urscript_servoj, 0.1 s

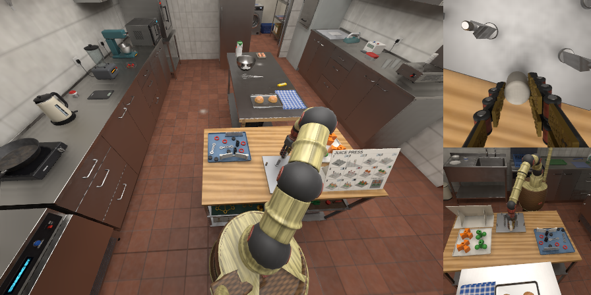R joints 53 43 24 70 0 42 -49, 446 -555 896, 0 0 -100, 7 100 0, 33. Torso joints 306. Base. Camera 46 152 1793, 57 -26 -78, -42 -91 0
servoj([0.9295, 0.7452, 0.4229, 1.2226, 0.0011, 0.7396, -0.8588])
rq_move(190)
set_torso([0.306])
set_base([0.000, 0.000, 0.0000])

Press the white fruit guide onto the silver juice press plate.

servoj([0.9303, 0.7563, 0.4263, 1.2177, -0.0002, 0.7308, -0.8583])
rq_move(255)
